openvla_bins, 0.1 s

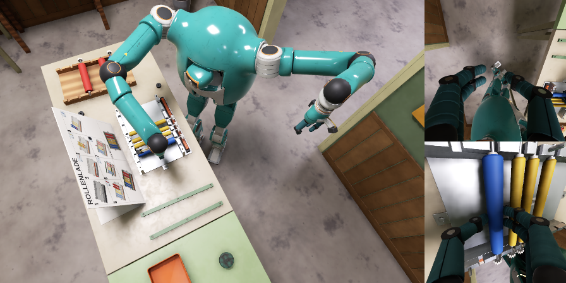R -247 24 1178, -22 7 97, -40 -92 -3, 22, tips 0 -19 144, 12 20 146, -12 19 146. L 336 -46 963, -7 41 91, -89 38 -24, 32, tips 0 25 145, 12 -24 147, -12 -24 147. Base. Camera 1147, 7 -41 -91

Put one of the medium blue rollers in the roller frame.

128 128 128 128 128 128 48 128 125 128 128 131 128 128 131 128 128 128 128 128 128 128 64 128 128 128 128 128 128 128 128 128 128 128 128
